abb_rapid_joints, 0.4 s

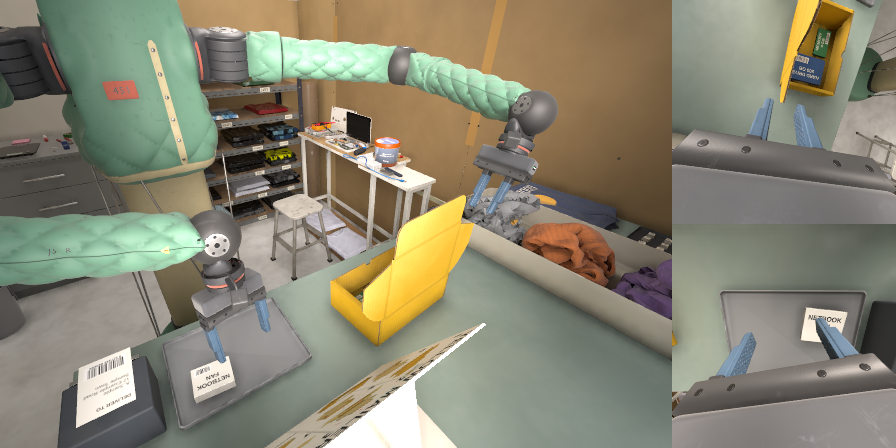R joints 77 29 -101 109 61 -76 72, 680 0 78, 21 2 -98, 23 -97 3, 84. L joints 79 71 -85 86 114 -77 -72, 762 543 240, 1 -46 -89, -99 -11 5, 30. Torso joints 759. Base. Camera 1095 -71 560, -71 47 -51, 55 83 0
T_ROB_R: MoveAbsJ [77.1,29.0,-100.8,109.4,61.3,-76.3,72.4], vmax, fine, tool0;
T_ROB_R: g_MoveTo 84.1;
T_ROB_L: MoveAbsJ [78.8,71.2,-85.3,86.4,113.9,-77.4,-72.2], vmax, fine, tool0;
T_ROB_L: g_MoveTo 30.5;
Set_torso [759.1];
Set_base [0.0,0.0,0.0];

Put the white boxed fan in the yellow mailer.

T_ROB_R: MoveAbsJ [74.8,34.1,-99.8,112.1,57.3,-77.8,86.0], vmax, fine, tool0;
T_ROB_R: g_MoveTo 88.6;
T_ROB_L: MoveAbsJ [78.7,71.2,-85.3,86.3,114.0,-77.3,-72.3], vmax, fine, tool0;
Set_torso [760.0];
